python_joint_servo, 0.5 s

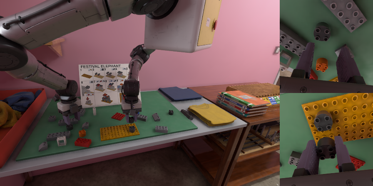R joints 54 -2 -123 102 46 -73 -18, 187 77 74, 0 0 -100, 64 77 0, 30. L joints 61 45 -110 95 61 -54 60, 420 264 74, -1 0 -100, -6 -100 0, 41. Torso joints 520. Base. Camera -194 586 486, 51 -77 -38, -83 -56 4
right.servo_j([0.935, -0.036, -2.148, 1.780, 0.801, -1.278, -0.319])
right.gripper.move(0.030)
left.servo_j([1.063, 0.790, -1.916, 1.664, 1.068, -0.947, 1.039])
left.gripper.move(0.041)
torso.move(0.520)
base.move(0.000, 0.000, 0.000)

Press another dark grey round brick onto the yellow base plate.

right.servo_j([0.926, -0.043, -2.157, 1.753, 0.793, -1.262, -0.340])
right.gripper.move(0.000)
left.servo_j([1.057, 0.781, -1.898, 1.587, 1.101, -0.923, 1.010])
